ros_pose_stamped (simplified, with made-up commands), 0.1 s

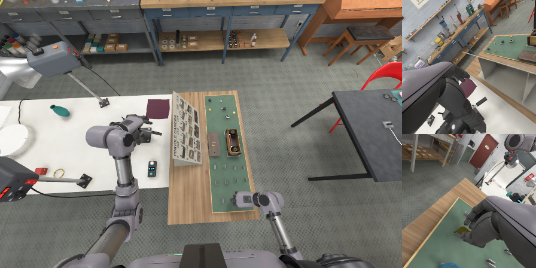R 124 -213 64, 0 9 -100, 0 100 9, 15, tips 15 32 124, 22 62 125, 5 61 125, -11 40 66, -27 38 59. L 480 270 319, 0 0 -100, -94 34 0, 96, tips 15 12 123, 26 -105 124, 5 -106 125, -16 -106 122, -40 -102 103. Base. Head -3 69. Camera 216 -3 939, 36 -2 -93, -5 -100 0
right_pose: {position: {x: 0.1238, y: -0.2134, z: 0.0645}, orientation: {x: -0.001, y: -0.999, z: -0.044, w: 0.000}}
right_gripper: {position: 0.0148}
right_thumb: {thumb_x: 0.0152, thumb_y: 0.0319, thumb_z: 0.1243}
right_index: {index_x: 0.0218, index_y: 0.0621, index_z: 0.1253}
right_middle: {middle_x: 0.0050, middle_y: 0.0614, middle_z: 0.1253}
right_ring: {ring_x: -0.0113, ring_y: 0.0400, ring_z: 0.0663}
right_little: {little_x: -0.0270, little_y: 0.0376, little_z: 0.0592}
left_pose: {position: {x: 0.4804, y: 0.2699, z: 0.3193}, orientation: {x: -0.574, y: 0.819, z: -0.001, w: 0.002}}
left_gripper: {position: 0.0960}
left_thumb: {thumb_x: 0.0150, thumb_y: 0.0120, thumb_z: 0.1231}
left_index: {index_x: 0.0259, index_y: -0.1054, index_z: 0.1244}
left_middle: {middle_x: 0.0050, middle_y: -0.1062, middle_z: 0.1253}
left_ring: {ring_x: -0.0161, ring_y: -0.1063, ring_z: 0.1217}
left_little: {little_x: -0.0397, little_y: -0.1020, little_z: 0.1032}
base: {forward: 0.0000, left: 0.0000, turn_left: 0.000}
head: {pan: -0.050, tilt: 1.200}

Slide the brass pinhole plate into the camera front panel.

right_pose: {position: {x: 0.1237, y: -0.2134, z: 0.0645}, orientation: {x: -0.001, y: -0.999, z: -0.044, w: 0.000}}
right_gripper: {position: 0.0066}
right_thumb: {thumb_x: 0.0151, thumb_y: 0.0358, thumb_z: 0.1242}
right_index: {index_x: 0.0218, index_y: 0.0571, index_z: 0.1253}
right_middle: {middle_x: 0.0050, middle_y: 0.0564, middle_z: 0.1252}
right_ring: {ring_x: -0.0115, ring_y: 0.0397, ring_z: 0.0655}
right_little: {little_x: -0.0272, little_y: 0.0378, little_z: 0.0589}
left_pose: {position: {x: 0.4805, y: 0.2699, z: 0.3194}, orientation: {x: -0.574, y: 0.819, z: -0.001, w: 0.002}}
base: {forward: 0.0000, left: 0.0001, turn_left: 0.000}
